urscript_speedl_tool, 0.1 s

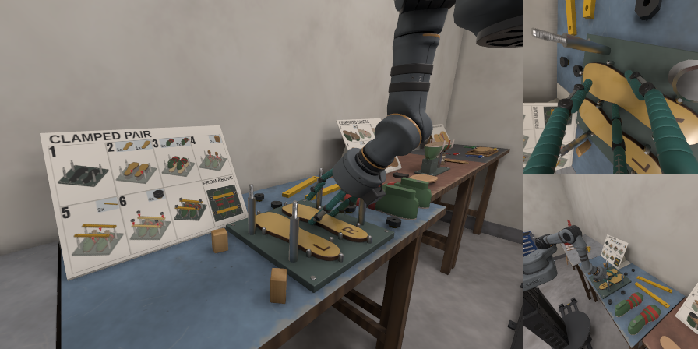R 157 265 619, -36 77 53, 93 32 17, 74. Base. Camera 311, 0 26 97, 100 0 0

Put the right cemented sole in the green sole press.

speedl(in_tool([-0.003, 0.000, 0.002, 0.00, 0.00, 0.00]), a=5)
rq_move(82)
set_base([0.000, 0.000, 0.00])
